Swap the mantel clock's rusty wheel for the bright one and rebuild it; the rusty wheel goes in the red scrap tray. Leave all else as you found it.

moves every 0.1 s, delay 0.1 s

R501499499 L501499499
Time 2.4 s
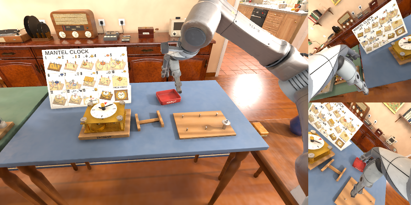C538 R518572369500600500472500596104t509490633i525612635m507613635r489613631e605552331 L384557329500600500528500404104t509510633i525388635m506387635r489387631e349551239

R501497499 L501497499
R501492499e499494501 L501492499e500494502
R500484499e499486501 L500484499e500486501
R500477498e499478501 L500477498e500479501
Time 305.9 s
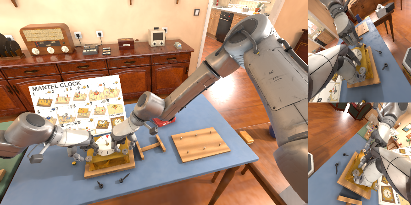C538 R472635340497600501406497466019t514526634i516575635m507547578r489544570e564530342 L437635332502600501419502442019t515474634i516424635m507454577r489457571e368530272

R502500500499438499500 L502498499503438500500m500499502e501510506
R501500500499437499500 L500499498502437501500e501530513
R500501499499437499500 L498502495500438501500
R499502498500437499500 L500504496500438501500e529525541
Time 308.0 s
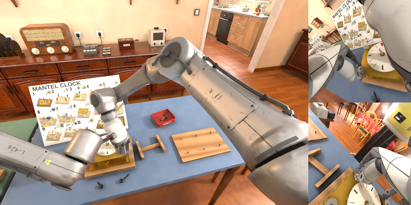C538 R472637340502600497551497414007t516534634i516568635m507547577r489543568e521542338 L437637331498600502572503431010t516468635i516431636m507453580r489457571e384542292

R502499499500559501500t502517495i503484495m500500497r500500497 L501499499500559500500t501484495m500500496r500500497e461489460
R502499499500562501500t502516495m500500497r500501497 L501499498500562500500t501483495m500500497r500500497
R502499500500562501500t502517495m500500497r500501497 L501499498500562499500t501483495i502515495m500500497r500500497e468489459
R502499500500562501500t501517495m500500497r500501497 L500499499500562498500t501483495m500500497r500500497e478487468
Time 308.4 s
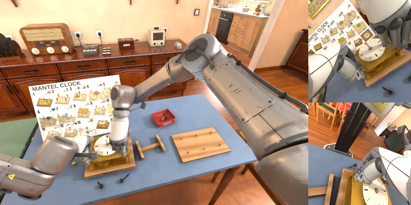C538 R472637339500600498479498402007t516534634i517568635m507547573r489544564e541541343 L437638332498600502507503400008t516468634i517434635m507453576r489456568e371538278

R502499500500562502500t502517495m500500497 L500499499500562498500t501483495m500500497r500499497
R502499499500562502500t502516495m500501497r500501498 L500499499500562499500t501484495m500500497r500499497
R501499499500562502500t502517495 L500499500500562499500t501484495m500500497r500499497
R501499499501562502500t502516495r500502499 L500499500499562499500t501484495m500500497r500499497
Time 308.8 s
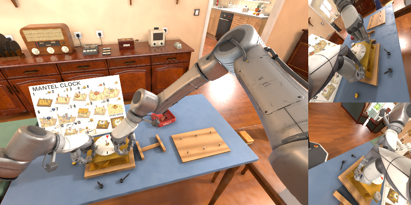C538 R472637340498600499411498455007t516534634i517568635m507547569r489545561e561535343 L437638332501600503427502432008t516468634i517434635m507452572r489455564e366532271

R501499499501562501500t502517495 L499499500499562499500t501484495m500500497e526507534
R501500499501562501500e485496500 L500499501499562500500t501483495m499499498r500499499e528517538
R500500499501561500500 L500499501499562501500t502483495m499499498r500499499
R501500500501561500500e457506502 L500499501498561501500t502484495e538522539
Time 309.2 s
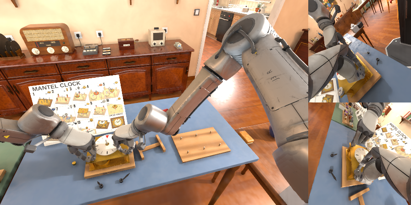C538 R471637340497600501409497541008t516533634i518567635m507548568r489547560e562530342 L437638331503600501401503514009t516468634i517434635m507452569r489454561e375534282

R501500499502562499500 L501499501498562501500t502484495
R500500499502562499500e441508497 L501499501499562501500t502484495
R500500499502562498500 L502499501500562501500t502484495
R501499499502557498500e448510492 L502499500499557502500t502484496i503516495
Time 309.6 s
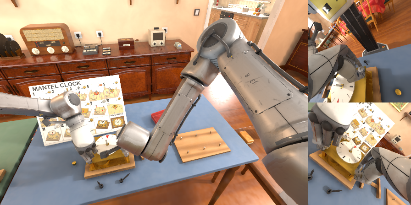C538 R472637340498600502473498596008t516533634i518566635m507548568r489547560e544533342 L437638331503600498448503585009t516467634i517433635m507451567r489454560e391540296

R501499498501537498500 L502499500499537502500t502485496
Lt502484495
R501500499501503499500 L502499500500503501500t501485495
Lt501485495
